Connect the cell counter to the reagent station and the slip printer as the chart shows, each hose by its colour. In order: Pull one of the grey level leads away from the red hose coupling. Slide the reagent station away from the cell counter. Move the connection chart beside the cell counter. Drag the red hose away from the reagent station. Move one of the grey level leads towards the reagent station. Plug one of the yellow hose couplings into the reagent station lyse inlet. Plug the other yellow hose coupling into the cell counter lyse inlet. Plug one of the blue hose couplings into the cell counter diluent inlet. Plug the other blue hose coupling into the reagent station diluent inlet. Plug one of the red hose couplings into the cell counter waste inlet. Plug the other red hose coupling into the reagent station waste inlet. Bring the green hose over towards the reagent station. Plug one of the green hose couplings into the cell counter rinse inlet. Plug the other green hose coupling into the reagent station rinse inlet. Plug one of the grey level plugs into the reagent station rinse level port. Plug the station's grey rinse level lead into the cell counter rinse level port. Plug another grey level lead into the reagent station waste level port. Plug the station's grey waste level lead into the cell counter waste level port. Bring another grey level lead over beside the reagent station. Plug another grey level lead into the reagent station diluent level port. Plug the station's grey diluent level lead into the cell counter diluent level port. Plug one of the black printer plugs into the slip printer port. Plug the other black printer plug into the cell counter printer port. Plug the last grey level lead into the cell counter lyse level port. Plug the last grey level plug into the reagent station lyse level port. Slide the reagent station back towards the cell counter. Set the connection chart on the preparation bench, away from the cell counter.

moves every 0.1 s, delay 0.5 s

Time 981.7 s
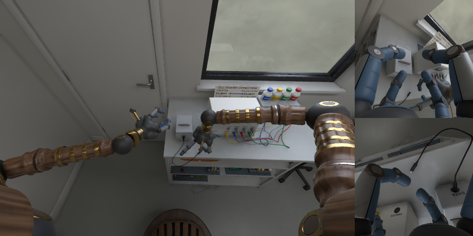C551 R539706361500600500454500589024t500478663i646500658m500521663r355500659e628594327 L478656376546538580512408536055t500538679i538500679m500463679r462500679e349615282 E500550

R503538501e491523498
R502536500501501500500e490522498
R501528500501501500500e492518498
R501518499e493512499
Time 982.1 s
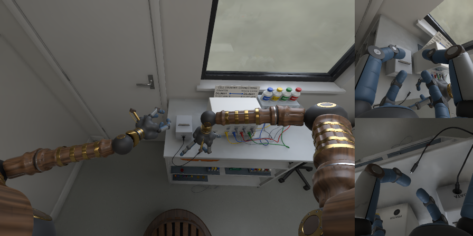C551 R539710362500600500454500589024t500478663i646500658m500521663r355500659e627596327 L478656376546538580512408536055t500538679i538500679m500463679r462500679e349615282 E500550

R500509498
hold
hold
hold
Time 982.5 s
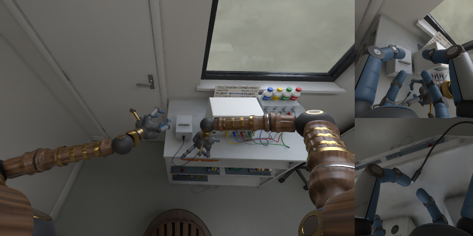C551 R541727363500600500456500590024t500478663i646500658m500521663r355500659e623607325 L478656376546538580512408536055t500538679i538500679m500463679r462500679e349615282 E500550

Rt500505500m500495500
hold
hold
Rt500505500m500495500
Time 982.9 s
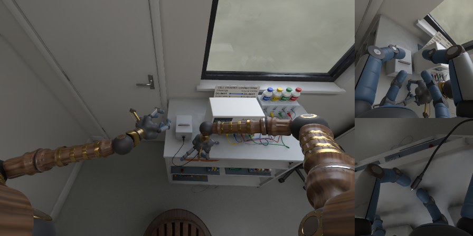C551 R541731363500600500456500590024t500478663i646500658m500521663r355500659e623608325 L478656376546538580512408536055t500538679i538500679m500463679r462500679e349615282 E500550

Rt500505500m500495500
Rm500495500
Rm500498500
Rt500505496i497500502m500492493r501500500
Rt500510491i492500506m500483485r504500503
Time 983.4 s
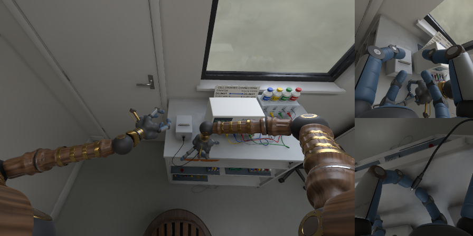C551 R541731363500600500456500590014t500483662i646500658m500517663r355500659e623608325 L478656376546538580512408536055t500538679i538500679m500463679r462500679e349615282 E500550

Rt500514488m500478480r507500506
Ri492500506m501479482r507500505
Ri492500506r506500504
Ri492500505r506500504
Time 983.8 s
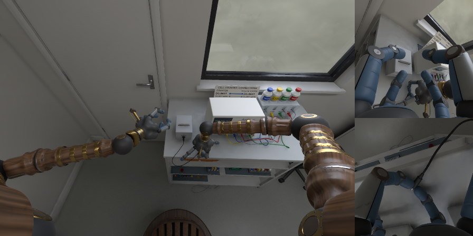C551 R541731363500600500456500590008t500486663i646500658m500514664r355500659e623608325 L478656376546538580512408536055t500538679i538500679m500463679r462500679e349615282 E500550

Rt500514489i492500505r508500505
R500499499i492500505r508500505
R500497499i493500504r508500505
R500493499i493500504r508500505
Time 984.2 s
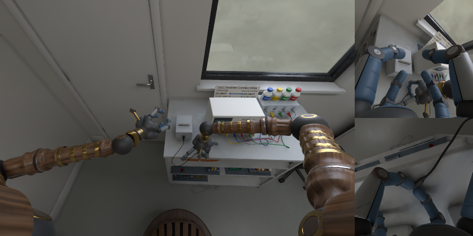C551 R541731363500600500456500590004t500488661i637500664m499512661r364500666e623608325 L478656376546538580512408536055t500538679i538500679m500463679r462500679e349615282 E500550

R500489499i493500504r508500505
R500485500r507500504
R500480499i495500503
R501483498i495500503
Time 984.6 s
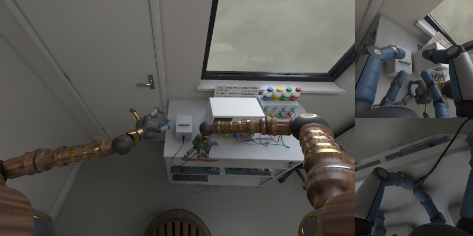C551 R541731363501600501456500590004t500488662i627500670m499512662r369500669e623608325 L478656376546538580512408536055t500538679i538500679m500463679r462500679e349615282 E500550

R501491499r503500501
hold
hold
Rm502479482r503500501
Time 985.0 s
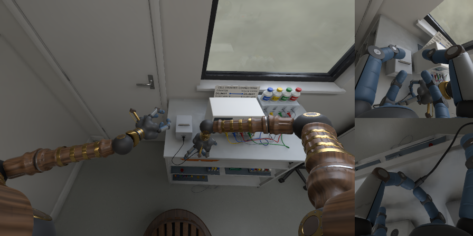C551 R541726363500600501456500590004t500488662i620500675m499512662r378500674e625605325 L478656376546538580512408536055t500538679i538500679m500463679r462500679e349615282 E500550

hold
hold
R500500499
hold
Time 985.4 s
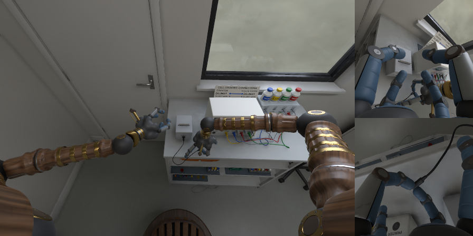C551 R541722363500600500456500590004t500488662i616500677m499512662r381500676e625604325 L478656376546538580512408536055t500538679i538500679m500463679r462500679e349615282 E500550

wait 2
Le500496506
Re498498503 Le499485515
Le499475522
Le500470525
Le502471525
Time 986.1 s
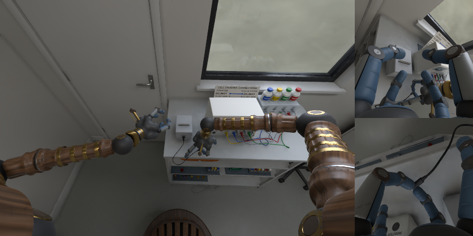C551 R541722363500600500456500590004t500488662i616500677m499512662r384500677e625604325 L478656376546538580512408536055t500538679i538500679m500463679r462500679e349615282 E500550

Le504471525
Le506471525
Le507470525
Le508470525
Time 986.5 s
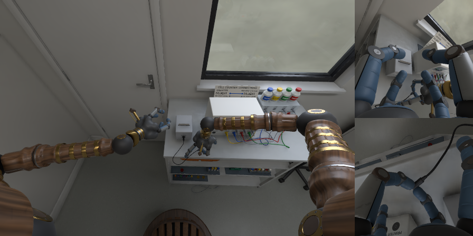C551 R541722364500600500456500590004t500488662i616500677m499512662r384500677e625603326 L478656376546538580512408536055t500538679i538500679m500463679r462500679e348606289 E500550

Le509476521
hold
hold
hold
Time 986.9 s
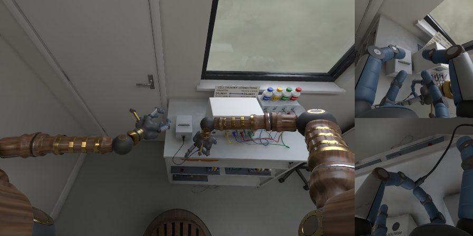C551 R541722363500600500456500590004t500488662i616500677m499512662r384500677e625603326 L478656376546538580512408536055t500538679i538500679m500463679r462500679e350593299 E500550

hold
hold
R500487499499497503500t500515487m503477480
R499473499499494507500t500516486m503475478
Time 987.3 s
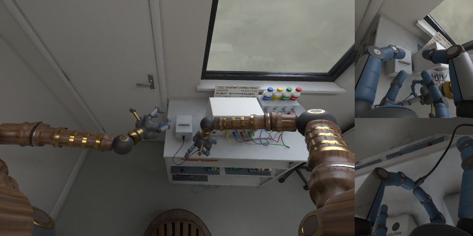C551 R541722363500600500456500590004t500488662i616500677m499512662r384500677e625603326 L478656376546538580512408536055t500538679i538500679m500463679r462500679e351587304 E500550

R498462499499492510500e520481491
R497457498499491511500t499516486r501500500e521479490
R498460500500489512500e521483487
R498468501500488514500e521491483
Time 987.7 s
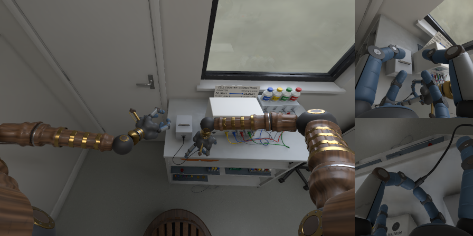C551 R541720363499600500455500589004t500488662i616500677m499512662r384500677e626602325 L478656376546538580512408537055t500538679i538500679m500463679r462500679e351587304 E500550

R499474502500488515500
R499477502501489515500
R499479501502489515500
R498479501503488515500
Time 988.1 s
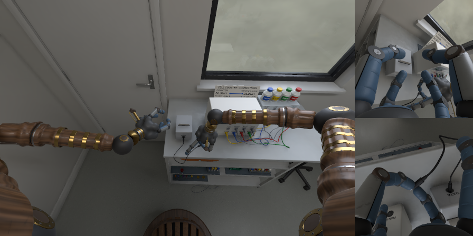C551 R539703363483599498443492582004t500488662i616500677m500512662r385500677e636593320 L478656376546538580512408536055t500538679i538500679m500463679r462500679e351587304 E500550

R498479502503489515500
R498479503503489515500 L501499498500499499500
R498479504505489515500 L507500494500498498500
R498480504505490515500e504519484 L515500489501497496500
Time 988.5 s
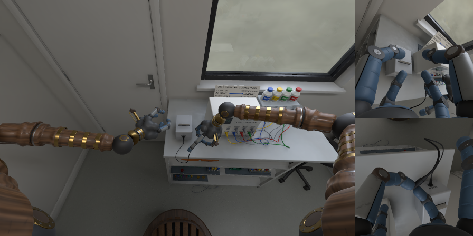C551 R537693364463593494433477570004t500489662i616500677m500512662r385500677e645593311 L478656376546538580512408536055t500538679i538500679m500463679r462500679e351587304 E500550

R499480505505490515500e501520486 L523499484501495492500
R499481507506491515500e498524487 L528500481500493489500
R498483506507491515500e495527487 L529500480501492487500
R499486506507491515500e492528490 L528500481501492487500
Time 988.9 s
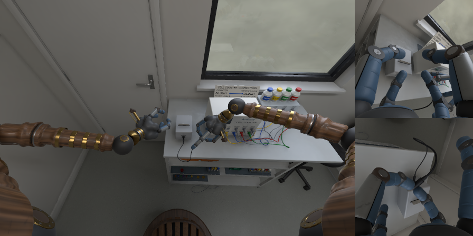C551 R536683366444583491429458556004t500489662i616500677m500512662r385500677e649600302 L479656375546537581510408537055t500538679i538500679m500463679r462500679e352589304 E500550

R499487507507492516500e490528491 L527500482501493486500
R499488508508493516500 L525500482502494486500
R498489508508494515500 L524500483502494486500
R498489508508494515500 L524500483501495486500
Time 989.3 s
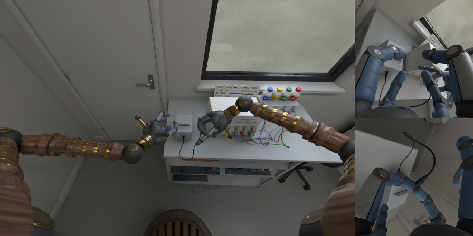C551 R535675369429569489433438542004t500489662i616500677m500512662r385500677e649610295 L490656369543530585493407536055t500538679i538500679m500463679r462500679e359611302 E500550

R498489509509494516500 L524500484502495486500
R498490510509495516500 L524501484502495486500
R498490510509496515500e482520503 L526502484502496486500
R499490509510496515500e482517505 L528502485502496485500
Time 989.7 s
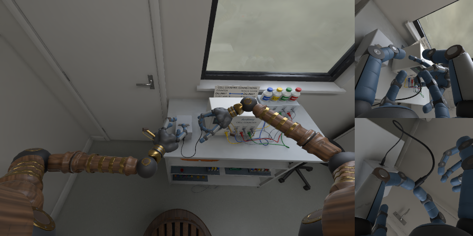C551 R534669373416552487446420527004t500489662i616500677m500512662r385500677e645622291 L501656362539520590470410533055t500538679i538500679m500463679r462500679e370633296 E500550

R499490509510497515500e481518505 L528505489502497486500
R498490509509498515500e480517506 L527508495502498487500
R498494505505499509500 L518509504502498490500
R498498501502500503500 L508509509501499494500
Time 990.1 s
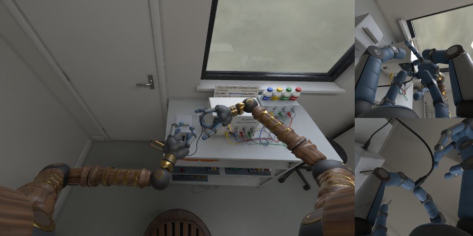C551 R533664377407533485465407511004t500489662i616500677m500512662r385500677e637632291 L513656355536510593450418528055t500538679i538500679m500463679r462500679e383649289 E500550

L501505506501500497500
L499501501
hold
hold
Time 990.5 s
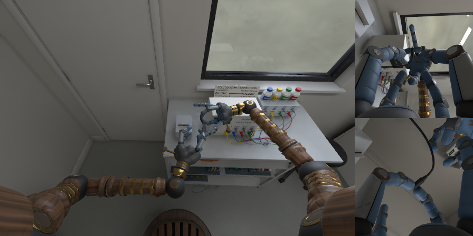C551 R533660381403516484484401498004t500489662i616500677m500512662r385500677e630638292 L524659354532501595434429523055t500538679i538500679m500463679r462500679e397660283 E500550

hold
hold
R498499499 L498500499
L497499499
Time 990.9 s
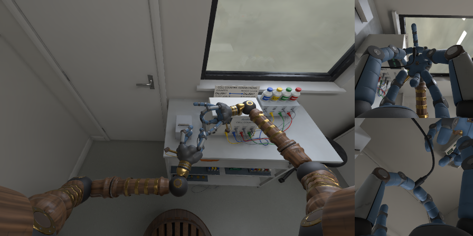C551 R533660381402516485485401498004t500489662i616500677m500512662r385500677e630639292 L524660356532499595432430522055t500538679i538500679m500463679r462500679e398661283 E500550

Rm501474477
R498499498
hold
R499499499
hold
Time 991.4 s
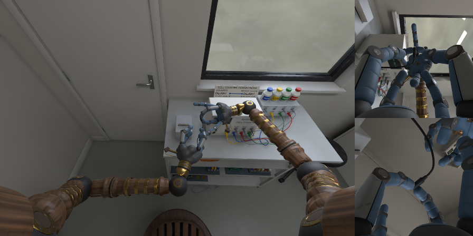C551 R533660381402516485485401498004t500489662i616500677m500512662r385500677e630639292 L524660356532499595432430522055t500538679i538500679m500463679r462500679e397660283 E500550

hold
hold
hold
hold
L500500500500501499500t500505500i505500500m500495500r495500500
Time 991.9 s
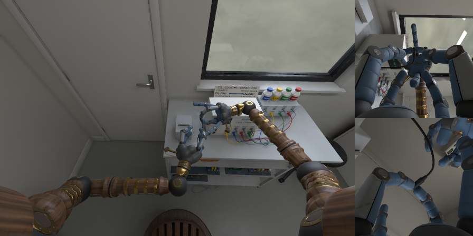C551 R532660381402516485485401498004t500488662i616500677m500512662r385500677e630639292 L524660356532499595432430523055t500538679i538500679m500463679r462500679e397660283 E500550

L501500502500501498500t500510500i510500500m500489500r490500500
L503501505500502496500t500511500i511500500m500488500r489500500
L504501507500502495500
L505502508500503494500
L507502510500504494500
L508500517
L508498522
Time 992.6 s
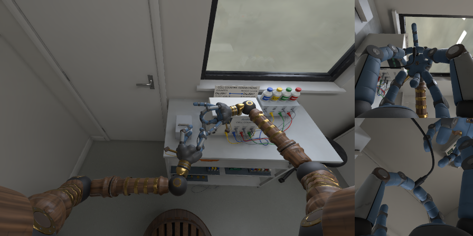C551 R533660381402516485485401498004t500488662i616500677m501512662r385500677e630639292 L525660357533498594431432523068t500544679i544500679m500457679r456500679e397660284 E500550

L508498522
L508498520
L506497515
L504496511
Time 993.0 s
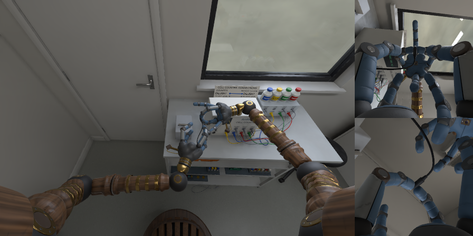C551 R533660381402516485485401498004t500488662i616500677m501512662r385500677e630639292 L528661362537496593426438526080t500549679i549500679m500450679r451500679e399660285 E500550

L502496507500500499500
L501497503
L499498501
Rm499475477
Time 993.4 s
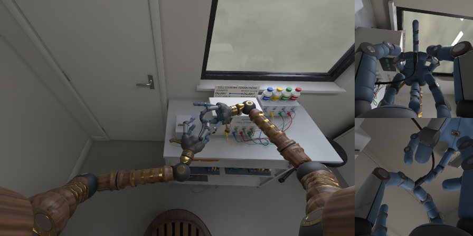C551 R532660381402516485485401498004t500488662i616500677m501512662r385500677e630639291 L532661372537496593426438527080t500550679i550500679m500450679r451500679e404661288 E500550

hold
hold
Lt500495500i494500500m500505500r505500500
hold
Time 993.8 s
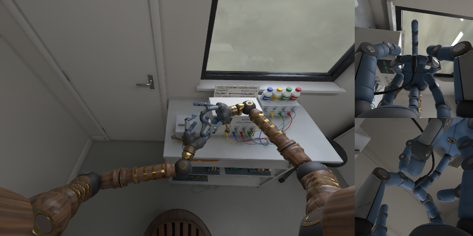C551 R532660381402516485485401498004t500488662i616500677m501512662r385500677e630639291 L533660375537495593426438527080t500550679i550500679m500450679r451500679e405661288 E500550

Lt500495500i494500500m500505500
Lt500495500i494500500m500505500r505500500
Lt500495500i494500500m500505500r505500500
Lt500495500i494500500m500505500
Lt500495500i494500500m500505500r505500500
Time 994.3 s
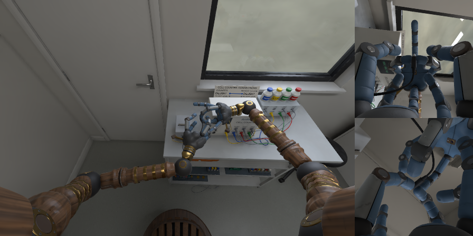C551 R532660381402516485485401498004t500488662i616500677m500512662r385500677e630639291 L533660375537495593426438527075t500547679i547500679m500452679r452500679e405661288 E500550

Lt500495500i494500500m500505500r505500500
Lt500495500i494500499m500505500r505500500
Lt500495500i494500499m500505500r505500500
Lt500495500i494500500m500505500r505500500
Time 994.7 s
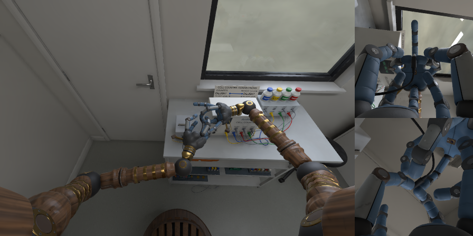C551 R532660381402516485485401498004t500488662i616500677m500512662r385500677e630639292 L533660375537495593426438527063t500541679i540500679m500458679r458500679e405661288 E500550

Lt500495500i495500500m500505500r505500500
Lt500495500i495500500m500505500r505500500
Lt500495500i495500500m500505500r505500500
Lt500495500i495500500m500505500r505500500
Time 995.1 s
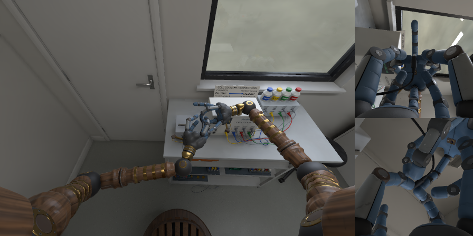C551 R532660381402516485485401498004t500488662i616500677m500512662r385500677e630639292 L533660375537495593426438527052t500535679i533500679m500464679r464500679e405661288 E500550

Lt500495500i495500500m500506500r505500500
Lt500495500i494500500m500506500r505500500
Lt500495500i494500500m500506500r505500500
Lt500495500i494500500m500506500r505500500
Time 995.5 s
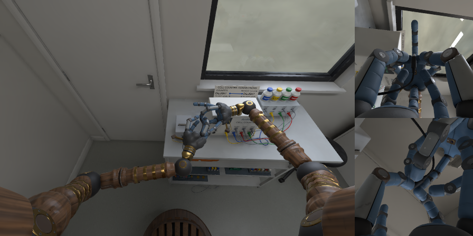C551 R532660381402516485485401498004t500488662i616500677m500512662r385500677e630639292 L533660375537495593426438527040t500529679i527500679m500469679r469500679e405661288 E500550

Lt500495500i494500500m500506500r505500500
Lt500495500i494500500m500506500r506500500
Lt500495500i499500500m500506500r506500500
Lt500495500i499500499m500507500r506500500
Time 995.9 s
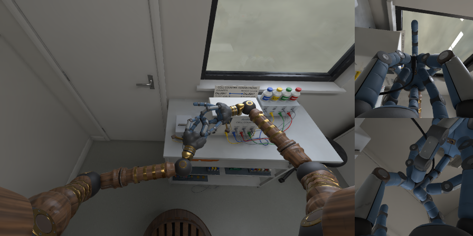C551 R532660381402516485485401498004t500488662i616500677m500512662r385500677e630639292 L533660375537495593426438527027t500522679i522500679m500475679r475500679e405661288 E500550

Lt500499499m500507499r506500499
Lt500498499i497500499m500503498r502500499
Lt500494497i492500497m500509495r507500496
Lt500490495i486499493m500513492r512499493
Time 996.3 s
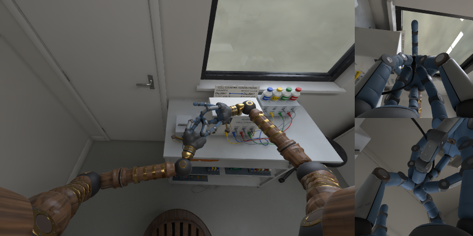C551 R533660381402516485485401498004t500488662i616500677m500512662r385500677e630639292 L533660375537496593426438527015t500516679i517500680m500482680r481500679e405661288 E500550

Lt500488493i483499490m499518490r515499491
Li485498492r514500492
Lt500489494i488498493
hold
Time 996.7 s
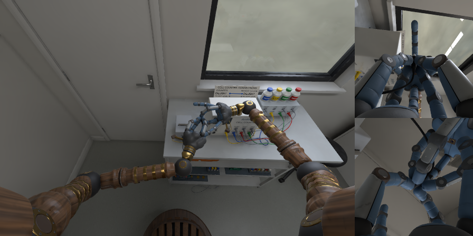C551 R533660381402516485485401498004t500488662i616500677m500512662r385500677e630639291 L533660375537495593426438527012t500515679i516501680m500484680r484500680e405661288 E500550

Lm498517490
hold
Rt500509493m499486489
Rt500500501m500499500
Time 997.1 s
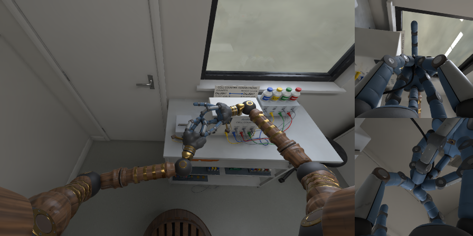C551 R533660381402515485485401498004t500488662i616500677m500512662r385500677e630639291 L533660375537495593426438526009t500514679i513501678m501485680r485500678e405661288 E500550

Rt500499500m500501500
Rt500498500m500502500 Li488497493
R497499499t500498499m500503500
Rt500497500i502500499m500504500r498500499 Lm497516490
Rt500492500i514500493m500509501r487500493
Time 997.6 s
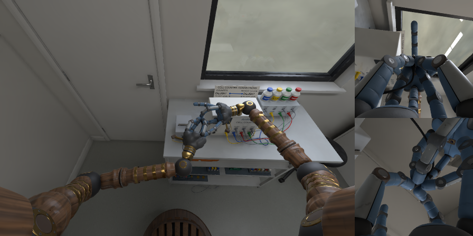C551 R533660381402515485485401498004t500488662i616500677m500512662r385500677e630639291 L533660375537495593426438526009t500514679i513501678m500485679r485501678e405661288 E500550

Rt500491501i517500491m499510502r483500491 Lr513498492
Rt500494501i517500490m499509502r478500487
Rt500499501i514500490m500504501
R499499499t500502500i512500491m500499500r488500492
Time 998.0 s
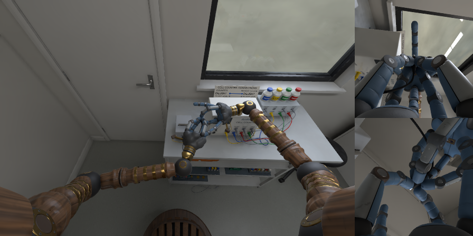C551 R533660381402515485485401498007t500486662i616500677m500513661r385500677e630639292 L533660375537495593426438526008t500513679i513501678m500486679r486501678e405661288 E500550

R499499501i511500491r492500493
R500499504r494500495 Li489499493m500516491r513496493
R501499507
R507498507
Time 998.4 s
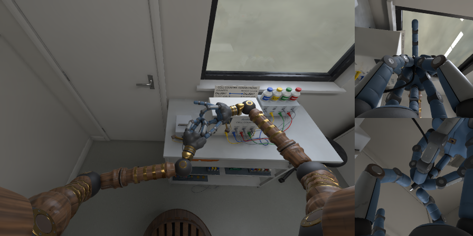C551 R532660381402515485485401498025t500477663i633500668m500522663r365500666e630639292 L533660375537495593426438527007t500513678i513500678m499486679r486502678e405661288 E500550

R517496505i501500499
R523495504499500496500e510486506 L503504499500500503500
R520495504499500489500e517475509 L509514499500499509500
R515495506499501484500e518470511 L513521499501497514500
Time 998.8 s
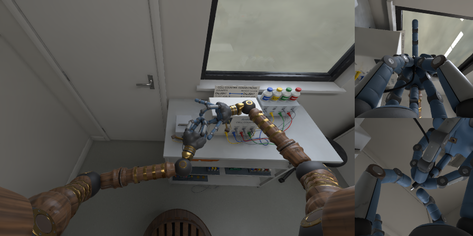C551 R533660383402515485485401498022t500479663i645500659m500521663r355500658e629638294 L533660375537495593426438527007t500512678i512500678m499486679r486501678e405661288 E500550

R511496506498501482500e517468512 L514522500501497517500
R508497506498502482500e515467514 L514522500500497518500i489500494m499516491r513496493
R506497507499502482500 L513521500500497519500
R505497507499502481500 L513520499500498519500
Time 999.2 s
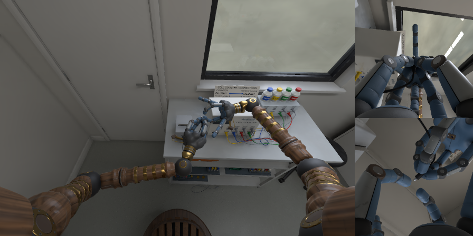C551 R540659386403520485480402499022t500479663i646500658m500521663r354500658e634632295 L534661375537497593428436527007t500512678i512500678m499486679r486501678e407661289 E500550

R505497506499503481500 L512518499500499519500
R505498506499503482500e507465516 L511517500500499518500
R504498506499503482500e504464518 L511517500499498518500
R504497507500503482500e501465518 L511517499499499519500r513495492
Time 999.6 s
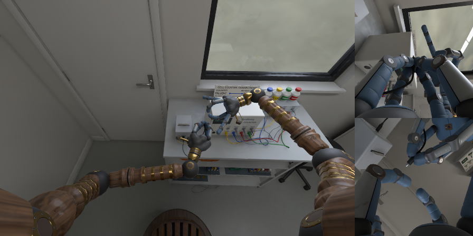C551 R545658389411544486456410502022t500479663i646500657m500521663r354500658e640618300 L541672376533505594446419523007t500512678i512500678m499486679r486501678e416663291 E500550

R504498506500503482500e498465519 L511517499499500519500
R503499506500504482500e496466519 L510517500499500519500
R503499507500504482500e493466520 L510516499499500518500
R503498507500503482500e490466521 L511516499498500518500
